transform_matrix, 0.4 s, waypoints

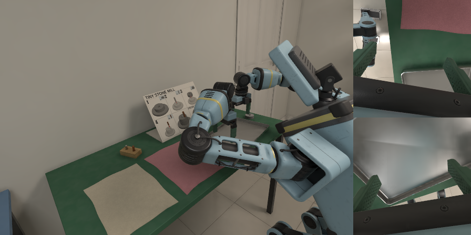R 557 17 929, 0 0 -100, 1 -100 0, 110. L 411 273 950, 0 0 -100, 100 -3 0, 110. Base. Camera -191 812 1395, 82 -42 -40, -49 -87 -9
right matrix: 1.000 0.006 -0.002 0.557 0.006 -1.000 -0.005 0.017 -0.002 0.005 -1.000 0.929; gripper: 0.110
left matrix: 0.025 1.000 -0.003 0.411 1.000 -0.025 -0.003 0.273 -0.003 -0.003 -1.000 0.950; gripper: 0.110
base: 0.000 0.000 0.000

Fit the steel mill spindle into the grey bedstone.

right matrix: 1.000 0.006 -0.003 0.558 0.006 -1.000 -0.006 0.018 -0.003 0.006 -1.000 0.928
left matrix: 0.025 1.000 -0.004 0.411 1.000 -0.025 -0.004 0.274 -0.004 -0.004 -1.000 0.949
base: 0.031 0.058 0.022
